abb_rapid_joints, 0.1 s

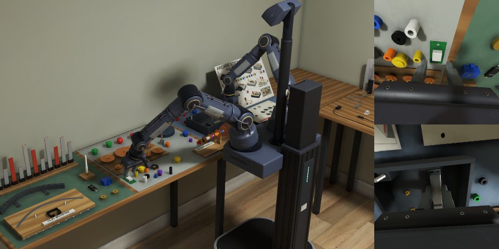R joints 5 48 7 97 -35 44 -62, 481 -188 42, -5 2 -100, -100 0 5, 20. L joints 80 39 22 82 1 33 -71, 343 652 46, 40 0 -92, 0 100 0, 40. Torso joints 540. Base. Camera -1454 1953 1372, 66 -61 -44, -68 -73 0
T_ROB_R: MoveAbsJ [5.4,47.9,7.1,96.8,-35.4,44.4,-62.3], vmax, fine, tool0;
T_ROB_R: g_MoveTo 19.6;
T_ROB_L: MoveAbsJ [80.2,38.8,21.9,82.1,0.8,33.4,-70.9], vmax, fine, tool0;
T_ROB_L: g_MoveTo 39.6;
Set_torso [539.9];
Set_base [0.0,0.0,0.0];

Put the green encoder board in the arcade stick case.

T_ROB_R: MoveAbsJ [6.9,49.5,8.4,94.3,-33.5,47.4,-64.7], vmax, fine, tool0;
T_ROB_R: g_MoveTo 15.6;
T_ROB_L: MoveAbsJ [80.6,41.8,22.0,81.7,0.5,31.0,-72.3], vmax, fine, tool0;
